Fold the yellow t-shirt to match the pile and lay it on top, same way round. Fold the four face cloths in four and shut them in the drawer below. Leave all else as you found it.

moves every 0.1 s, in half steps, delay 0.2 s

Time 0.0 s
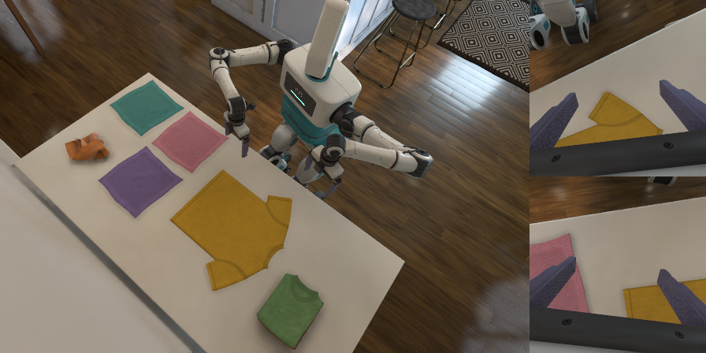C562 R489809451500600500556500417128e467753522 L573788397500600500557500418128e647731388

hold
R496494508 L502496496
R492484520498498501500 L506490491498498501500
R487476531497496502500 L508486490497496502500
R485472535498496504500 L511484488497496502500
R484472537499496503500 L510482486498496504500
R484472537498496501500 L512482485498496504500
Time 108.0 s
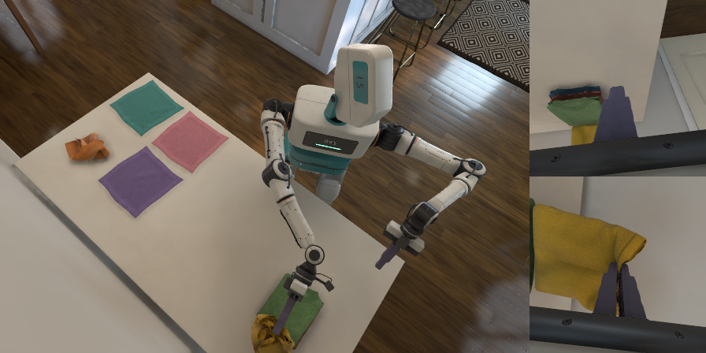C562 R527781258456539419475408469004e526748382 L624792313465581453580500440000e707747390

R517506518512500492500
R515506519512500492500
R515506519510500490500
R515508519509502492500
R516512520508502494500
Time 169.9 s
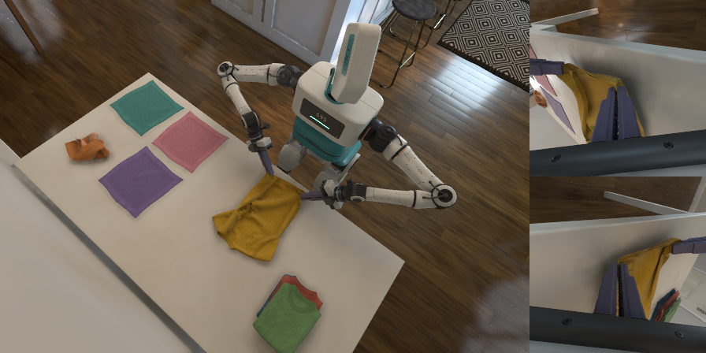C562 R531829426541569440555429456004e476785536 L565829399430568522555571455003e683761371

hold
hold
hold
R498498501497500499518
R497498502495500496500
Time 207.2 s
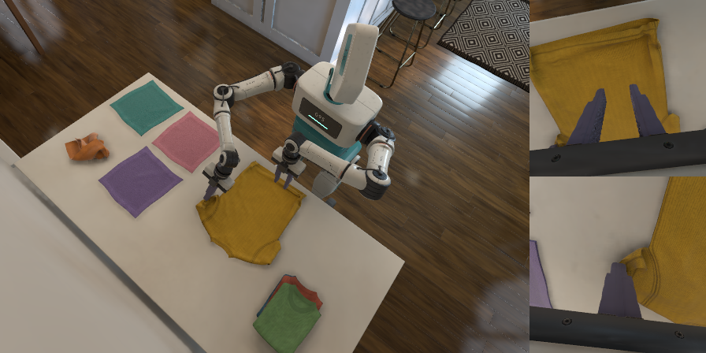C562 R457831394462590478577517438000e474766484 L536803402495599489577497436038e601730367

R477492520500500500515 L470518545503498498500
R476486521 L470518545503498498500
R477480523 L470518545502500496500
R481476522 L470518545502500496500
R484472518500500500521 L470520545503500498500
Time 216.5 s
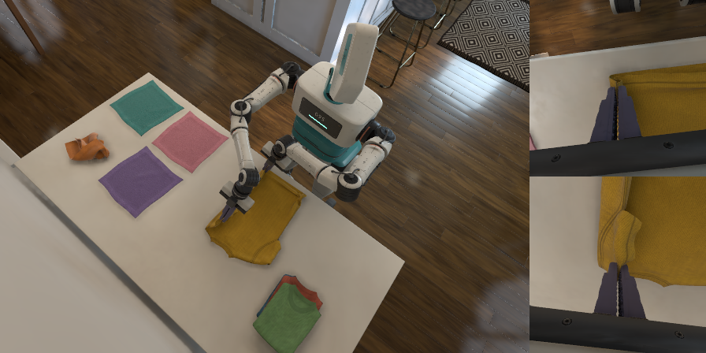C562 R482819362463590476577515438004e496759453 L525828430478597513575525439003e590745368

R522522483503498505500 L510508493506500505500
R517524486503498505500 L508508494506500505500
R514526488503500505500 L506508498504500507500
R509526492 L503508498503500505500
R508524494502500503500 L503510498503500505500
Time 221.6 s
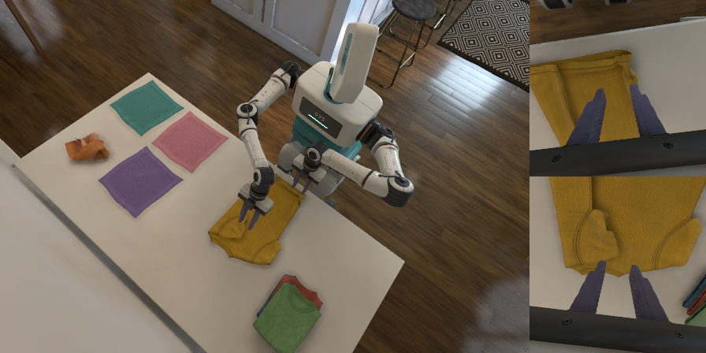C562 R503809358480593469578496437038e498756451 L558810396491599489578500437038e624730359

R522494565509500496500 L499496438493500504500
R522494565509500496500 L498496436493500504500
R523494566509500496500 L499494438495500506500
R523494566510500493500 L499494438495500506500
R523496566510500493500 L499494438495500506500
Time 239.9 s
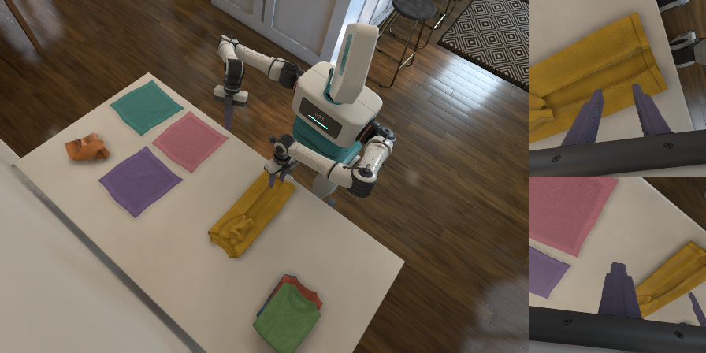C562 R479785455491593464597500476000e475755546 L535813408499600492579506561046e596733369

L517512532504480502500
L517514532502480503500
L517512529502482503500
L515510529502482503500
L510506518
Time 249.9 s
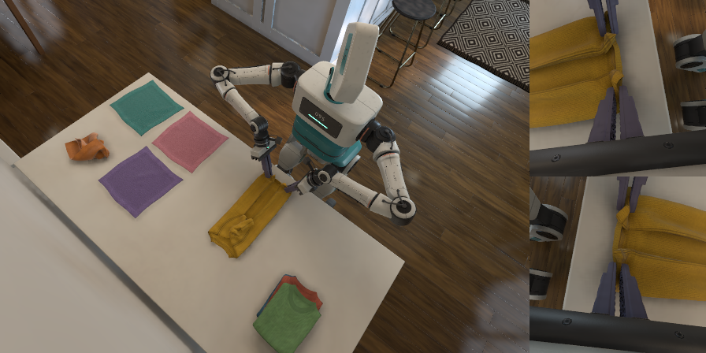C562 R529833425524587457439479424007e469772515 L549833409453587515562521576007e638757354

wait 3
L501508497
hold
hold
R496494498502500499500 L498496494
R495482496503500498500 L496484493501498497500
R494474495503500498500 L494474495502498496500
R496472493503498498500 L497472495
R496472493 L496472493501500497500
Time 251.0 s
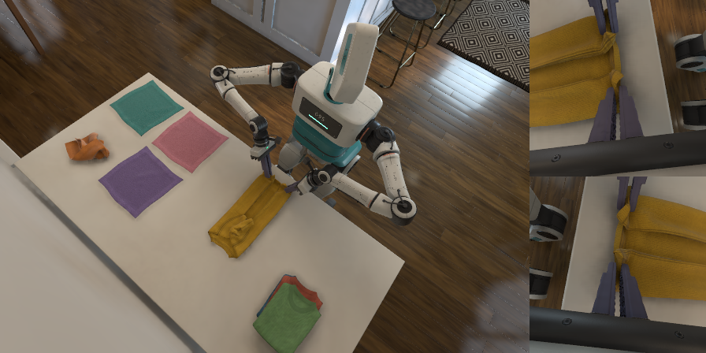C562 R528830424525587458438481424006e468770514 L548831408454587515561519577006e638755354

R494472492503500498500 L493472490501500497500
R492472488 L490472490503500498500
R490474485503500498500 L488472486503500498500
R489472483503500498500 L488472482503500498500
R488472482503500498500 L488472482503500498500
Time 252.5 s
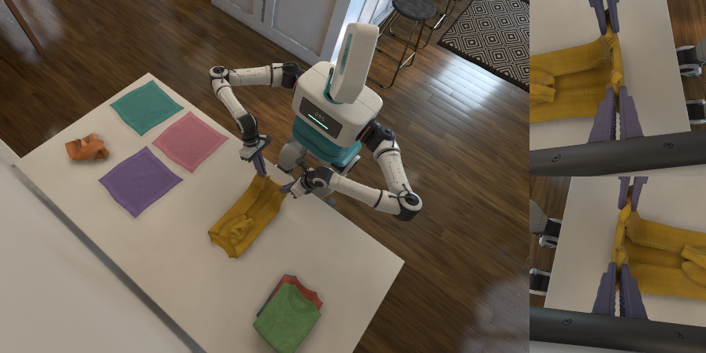C562 R518806411532589467438493422006e469760502 L539806395461589522562507578006e636746354

R500500500 L500500500
hold
hold
hold
B504500500
B516500500
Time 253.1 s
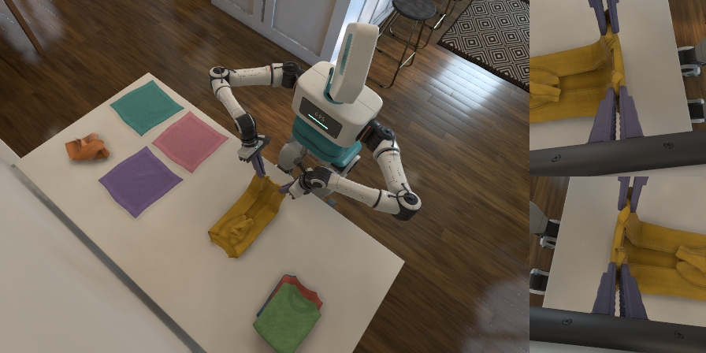C562 R518806411532589467438493422006e469760501 L538806394461589522562508578006e636746355

L499500498502500499500 B532500500
R497504495502500499500 B545500500
B550500500
R500500500 L500502500 B546500500
B534500500
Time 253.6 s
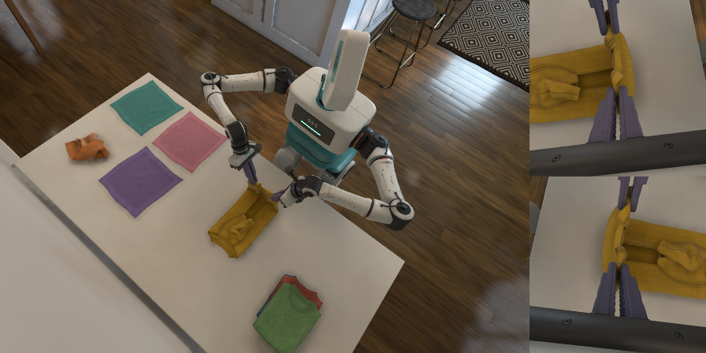C562 R506806397532589467438493422006e456760488 L526806381461589523562507578006e624746341

B518500500
hold
hold
hold
hold
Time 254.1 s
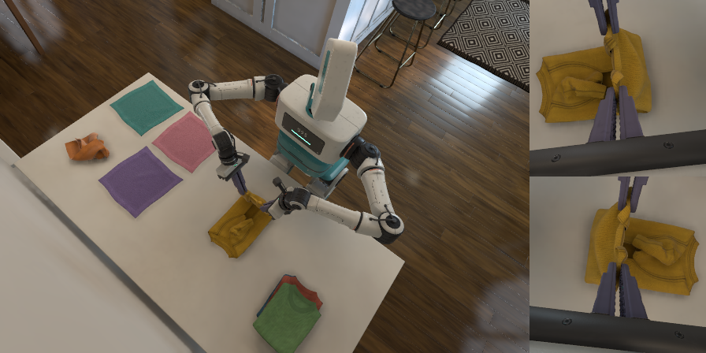C562 R500806391532589467438493422006e450760481 L520806374461589523562507578006e617746334

hold
hold
R492500488502500499500 L492500488502500499500
R483502475505500497500 L484502477505500497500
R481504472505500497500 L481504472505500497500
R481504472505500497500 L481504472505500497500
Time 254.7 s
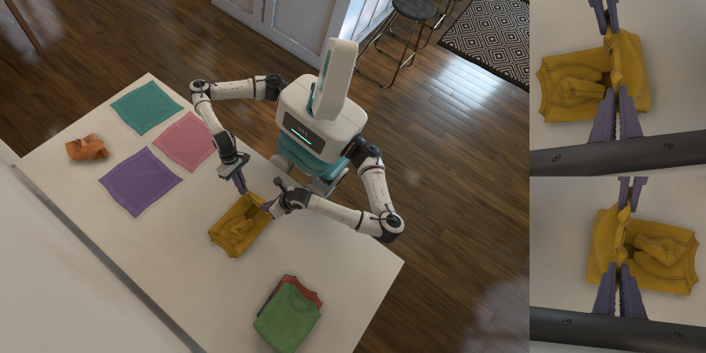C562 R498806388533589469438496422006e450760478 L518806372462589524562505578006e616746334

R482502474505500497500 L481502472505500497500
R481502472503500498500 L481502472505500497500
R481502472503502498500 L481502472503500498500
R481502472505502497500 L482502474503500498500
R481502472504500495500 L481502472505500497500
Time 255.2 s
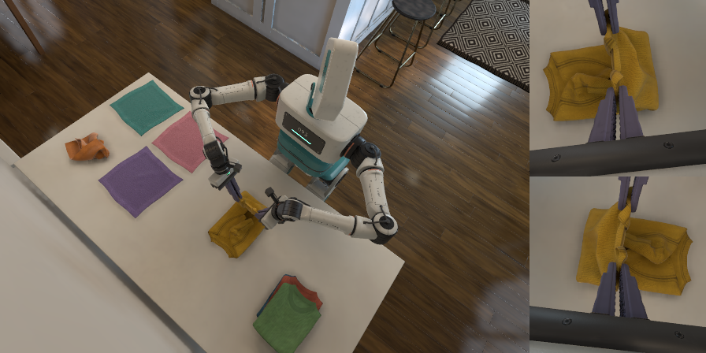C562 R492807380536589473438501422006e452760471 L513807364465589529563499578006e611748334

R481504472502500496500 L481504472505500497500
R482506474503500498500 L479506473503500498500
R482506474503500498500 L482506474503498498500
R480510475503502498500 L482510474503498498500
R480516475503502498500 L480516475503500498500
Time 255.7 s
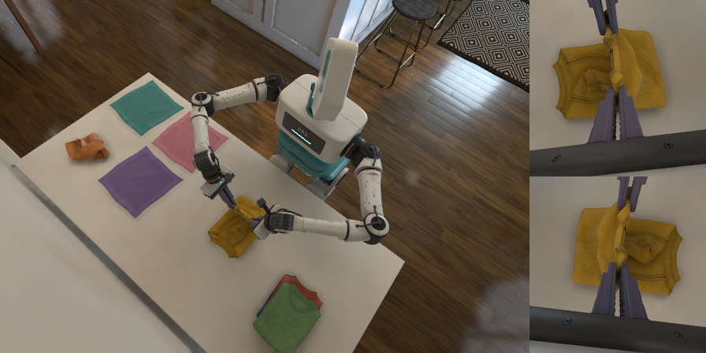C562 R487808373539589476438506422006e455761463 L508808356468589533562494578006e604750334

R481520476503500498500 L481520476503500498500
R481522476503500498500 L481522476503500498500
R481524476503500498500 L481524476502500496500
R481524476503500498500 L481522476502500496500
R483522478 L483522478503500498500
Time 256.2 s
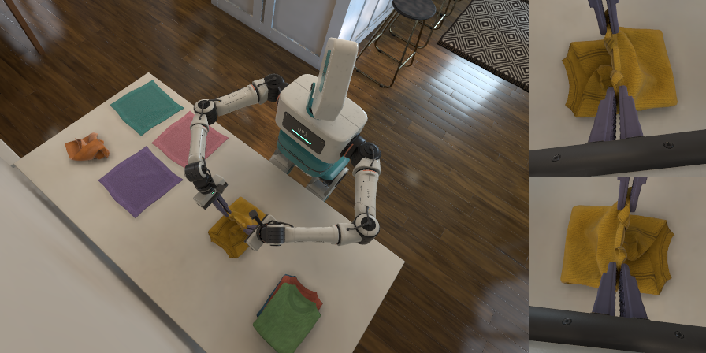C562 R483812367542588479438511422006e459763454 L503813350470589536562490577006e597754335

R484520480502500499500 L485522481503498498500
R486520483503502498500 L487520485
R489520488 L489520488502500499500
R493520490503500501500 L493520490
R493520493 L493518490502500499500
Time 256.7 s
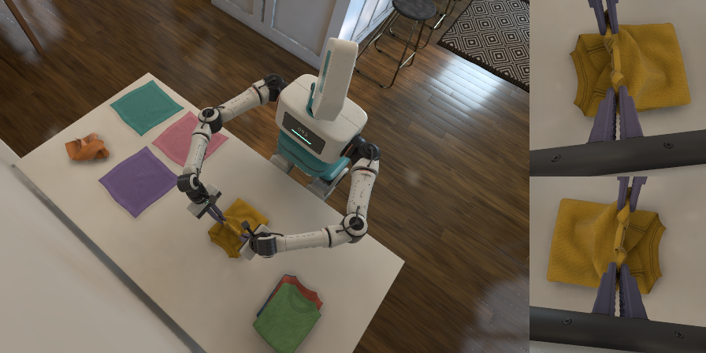C562 R478818361544588482438515423006e464764447 L499818345472588538562486577006e590758337

R494520492 L494520492
R493520493502500499500 L493520493501500497500
R494518492 L494518492
R494516492502500499500 L496518493502500499500
R497510495 L497512495
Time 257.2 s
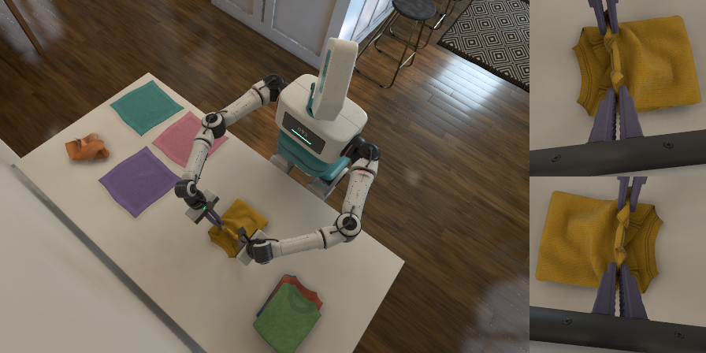C562 R476824359545588483438517423006e468766442 L497824343474588540562484577006e586761339

R499504498
hold
hold
hold
R496500498 L498500497
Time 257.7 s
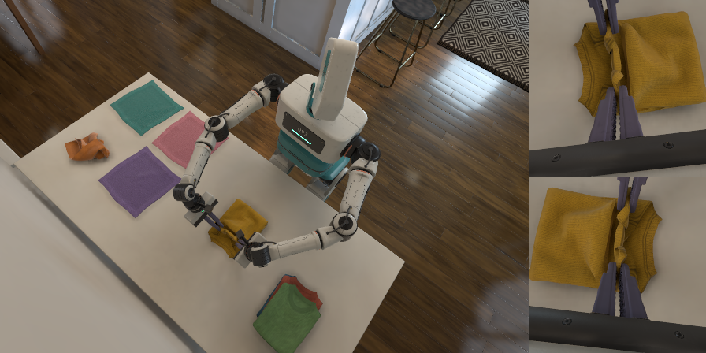C562 R476826358545588484438517423006e470766441 L496826342474588540562483577006e585761339

R494500495 L496500493
R494502492 L493502493
R494502492 L493502493
R494502492 L494502492
R494502492 L496500493
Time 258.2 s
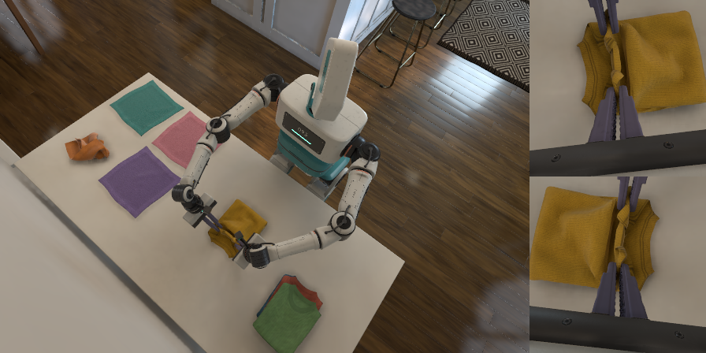C562 R474826357545588484438517423006e472766438 L495826340474588540562483577006e583762340

L497500495
hold
hold
hold
R497500499498500501528 L500500500498500501528
R497500499497500502500 L498500501497500502500
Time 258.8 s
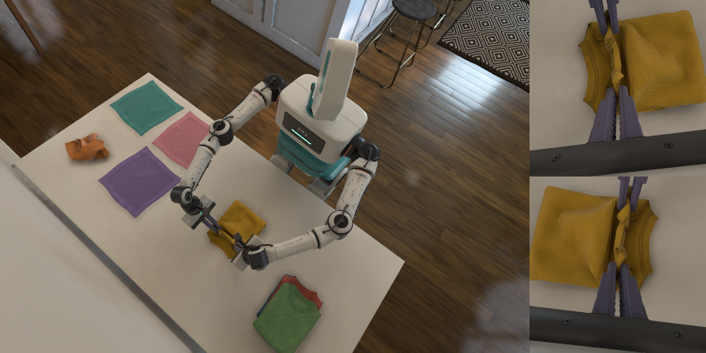C562 R474826356545588484438517423006e475765435 L494826340474588540562483577006e581762341

R499500498495500503500 L499500498495500503500
R499500498493502504500 L499502498493500504500
R500500500495500503500 L499502498493500504500
R500500500494500502500 L500500500496500505500
R501500497494500502500 L500500500496500505500
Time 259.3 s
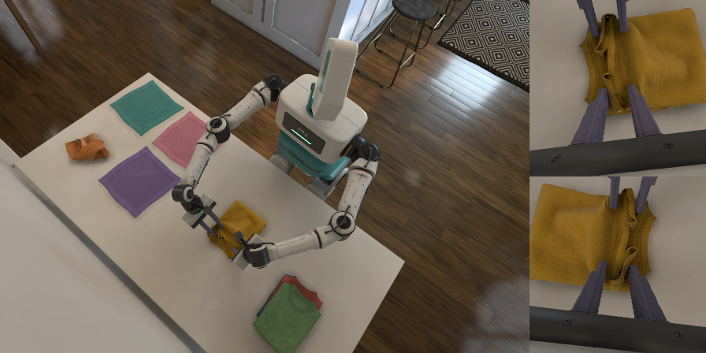C562 R473826356542589480438512423034e470766440 L494826339472589536562488577034e584761339

R499500498493500504500 L497500499495500503500e509490496
R496500493493500504500 L494500492493500504500
R489500488492500506500 L492500488492500506500
R488500486493500507500 L491500487493500507500
R489500488493500507500 L488502486493500507500
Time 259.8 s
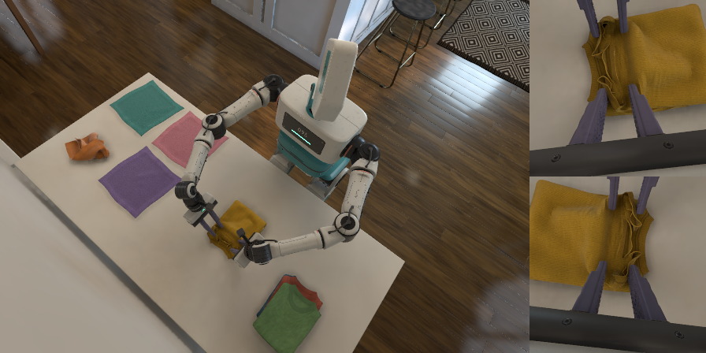C562 R473826355539589475437505422034e467767444 L493826338467589532563495578034e587760338

R488500486490500507500 L488502486492500506500
R488502486490500507500 L488502486490500507500
R490502485492500506500 L488500486491500508500
R490502485493500507500 L491500487493500507500
R490502485491500508500 L488502486492500506500
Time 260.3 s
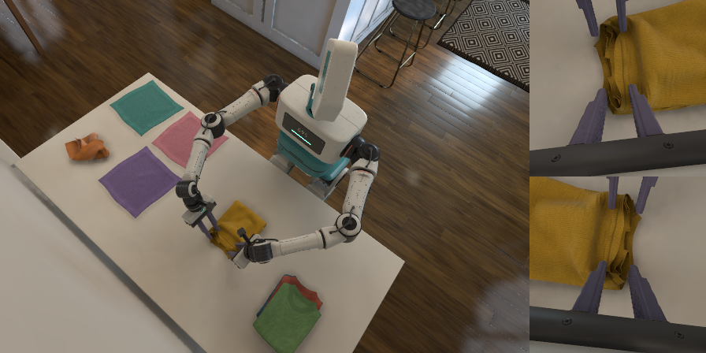C562 R469827350532589467438494422034e465768446 L490827334461589524563507578034e588760338

R488500486490500507500 L488502486490500507500
R487500487493502504500 L488500486493500507500
R488500486493502504500 L489500483493500504500
R489500483493500504500 L487500485495500503500
R487500485495500503500 L487500485495500503500
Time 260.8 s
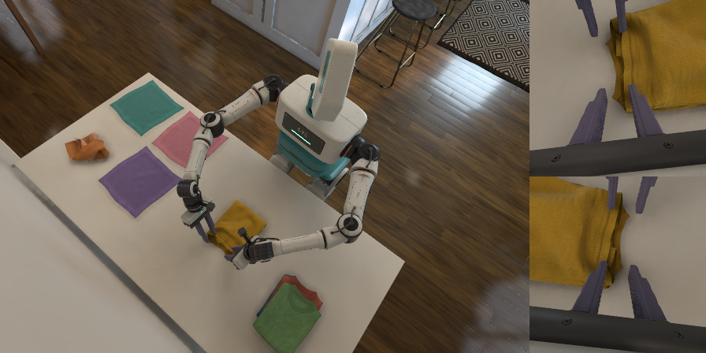C562 R466827347527588461438485423034e465768447 L487827331456588518562515577034e589760338

R489500483495500503500 L487500485495500506500
R487500485495500506500 L487500485495500506500
R487500485495500506500 L489500483495498503500
R488496486495500503500 L490496485495498503500
R491486497497500502500 L499486491497500502500
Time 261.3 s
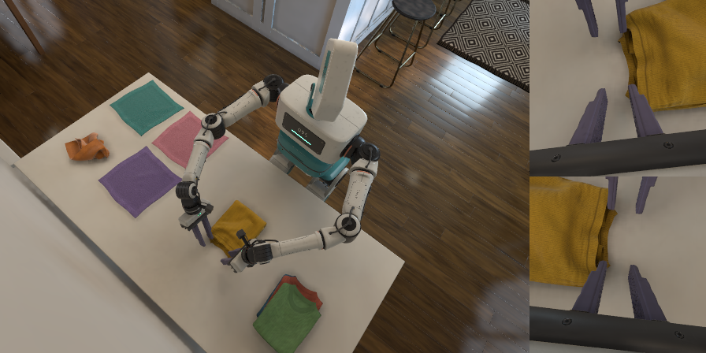C562 R463827343523587456439478424034e466768445 L483827326453587514561521576034e587761338

R495474506 L507474496
R493470512 L511468498
R496470512 L514470500
R501470519503500498500 L521472505503500498500
R509470528507500493500 L525470515507500496500
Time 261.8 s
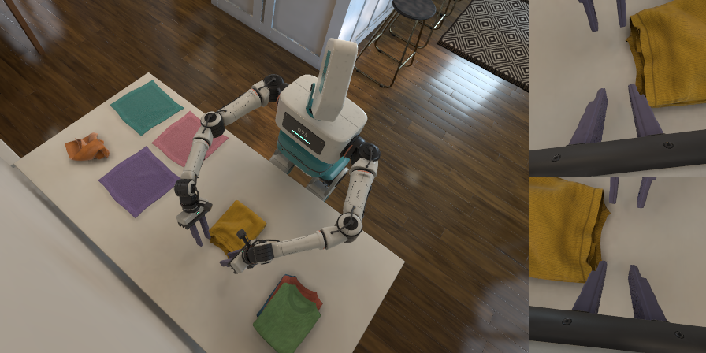C562 R461821343522586455439476424034e464766447 L484821324451587512561524576034e590758337

R510472532509500492500 L528472517507500493500
R510472532508500494500 L528472517507500493500
R511472531508500494500 L527472518510500493500
R511472531507500493500 L528472517510500493500
R511472531509498492500 L527472518508502494500
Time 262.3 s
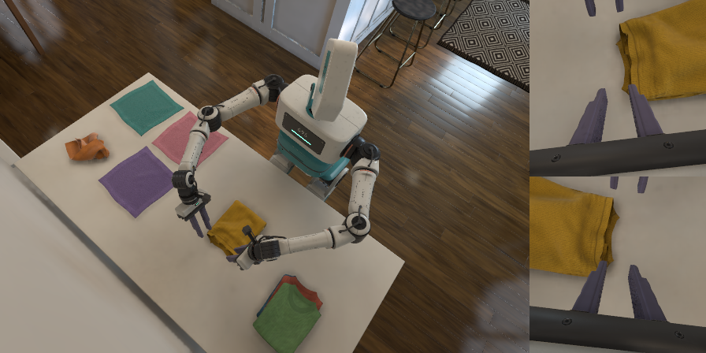C562 R463813351526588460438484423034e461762451 L491813328456588517561516577034e595754336

R510474529508498494500 L526474516508502494500
R507484517505500497500 L516484509
L505494504
hold
hold
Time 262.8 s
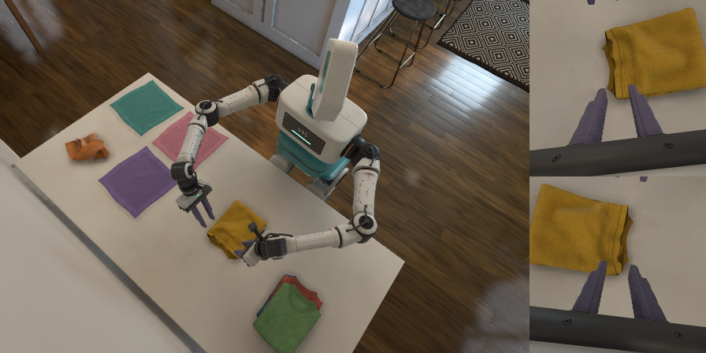C562 R465807357531589465437491423034e460759454 L497807332459589522562509578034e597751336

R498492518504498502500 L507504524494498492518
R494486538507496507500e487478521 L514506553488498486500
R490482546508496509500 L515504565485498486500
R492484544508496509500 L516504562485498486500
R492486542508496509500 L517508561484498484500
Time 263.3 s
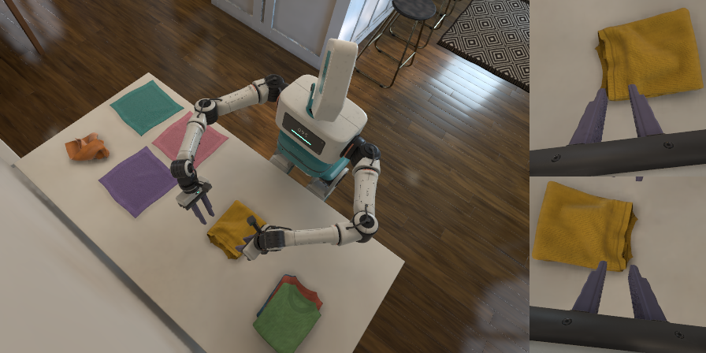C562 R464805363528591469439492421034e458756457 L499808339465592517562509578034e597746336

R492484542507496507500 L516506562485498486500
R493484543507496507500 L516504562487498485500
R492484544510496508500 L516506562487498485500
R492482544510496508500 L516506562487498485500e461468524
R492482542507496507500 L514506560487498485500
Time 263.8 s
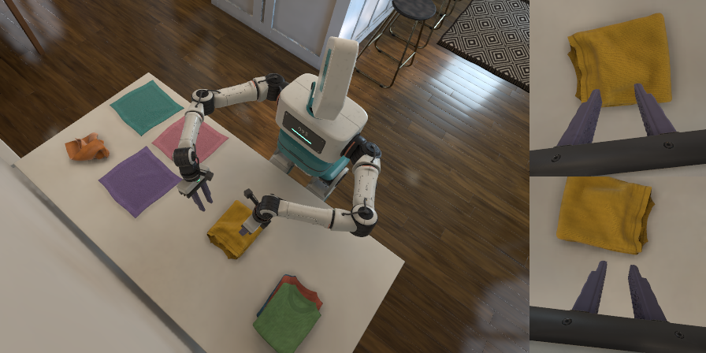C562 R462801374522595476442493419034e455752464 L504810356478598503562512578052e591739339

R492484542507496507500 L515508558485498486500
R493484543510496508500 L514514553485498486500
R493484543510496508500 L511524545
R492484542508496509500 L508532536
R492484542508496509500 L505538528
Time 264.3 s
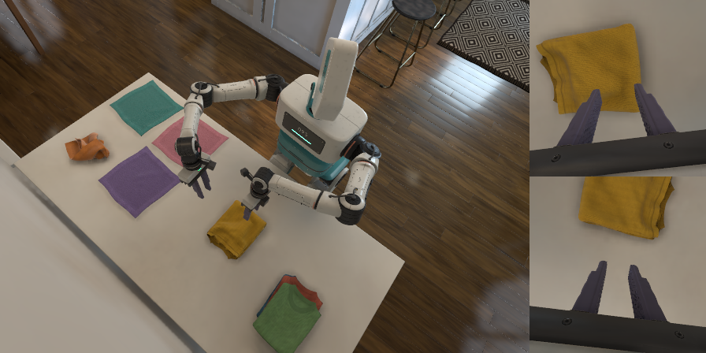C562 R460796388515598485446495416034e453748470 L508813373492599489562514577052e579733347

R493484543508496509500 L503538522
R492484544509498506500 L502534513500500500500
R492484544509498506500 L503530508
R492484542508496509500 L501524504
R492484542508496509500e500480522 L499522503
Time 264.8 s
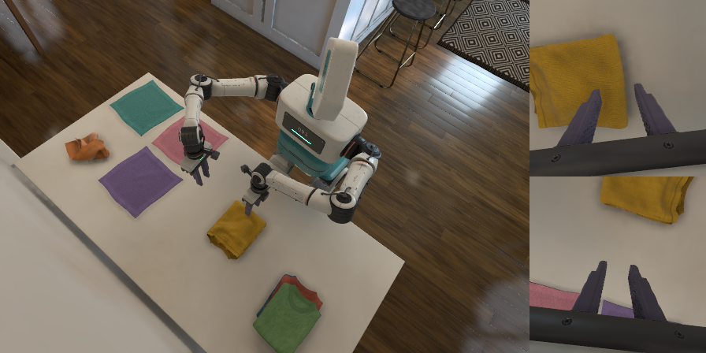C562 R457791400507600493449498414034e452745476 L509823378492599489562514577052e576737347

R493482543510496508500e502470525 L500522500
R494484541509496506500e503472522 L500520500
R495490525505498504500e502482513 L500512500
L500504500
hold
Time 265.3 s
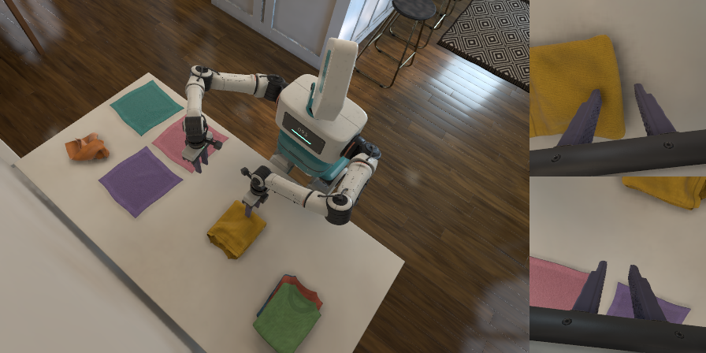C562 R456787410500600500452500412034e452739482 L509828379492599489562514577052e575740347

hold
hold
L497502495
L492504491498500501500
L494506495
L499508498498500501500
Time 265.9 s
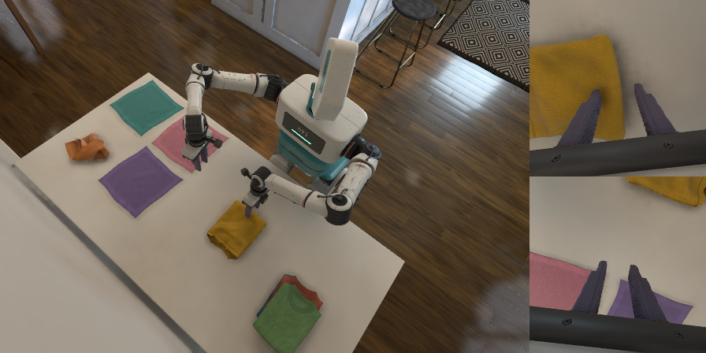C562 R456787410500600500452500412034e452739482 L508829378491599489562514577052e575740347

L500508500
L500508500
hold
hold
hold
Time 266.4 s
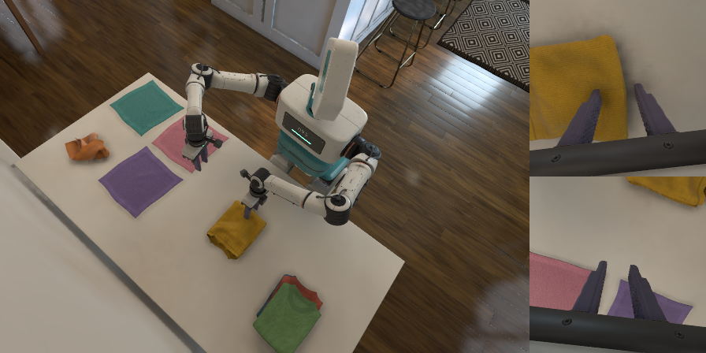C562 R456787410500600500452500412034e452739482 L508831377491599488562515577052e574741347

hold
L500502500
L500506500
L500508500
L500506500
L500506500
L500506500
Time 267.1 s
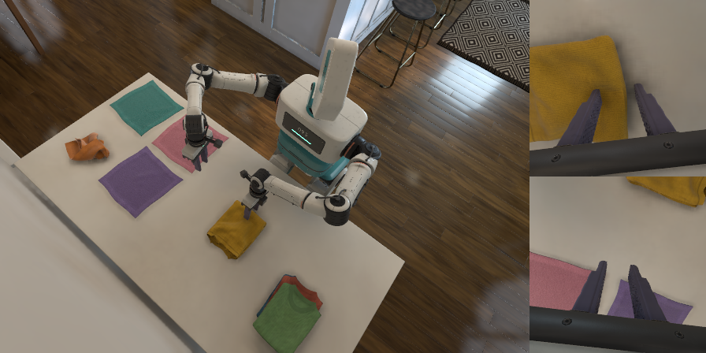C562 R456787410500600500452500412034e452739482 L508832377491599488562515577052e574742347

L500506500
L500506500
L500508500
L500508500
L500508500
